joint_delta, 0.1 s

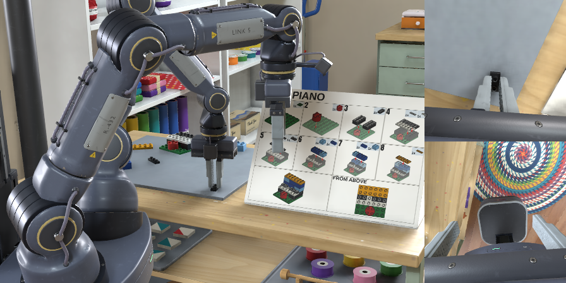R joints -37 39 5 65 -18 90 43, 440 40 257, 0 0 -100, 0 -100 0, 110. L joints 14 8 -28 123 -20 38 56, 260 415 27, 0 0 -100, 99 -14 0, 11. Torso joints 430. Base. Camera 494 -1295 642, -13 95 -28, 99 13 -3

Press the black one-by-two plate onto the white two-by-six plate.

L501502500501501498499489 B500500500
